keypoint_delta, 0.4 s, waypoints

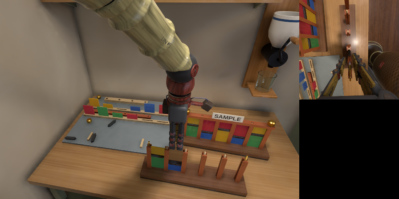R 83 480 439, 2 100 0, -21 1 -98, 25. Base. Camera 1490, -1 57 82, 100 2 0

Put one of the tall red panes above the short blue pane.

R498457582498500493500499503 B501500500
